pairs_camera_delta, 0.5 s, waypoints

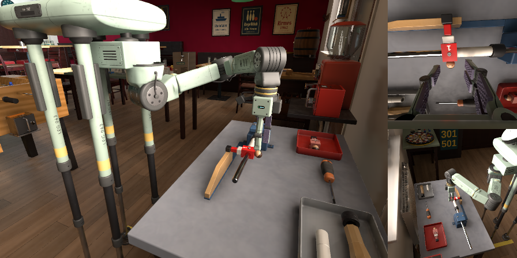R 209 37 689, 1 93 36, 47 -32 82, 53. Base. Camera 1177, -1 -93 -36

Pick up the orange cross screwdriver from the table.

position x=+47 y=+0 z=-6 rotation rx=-0.4 ry=-54.9 rz=-21.2 | base forward=+0 left=+0 turn_left=+0.0
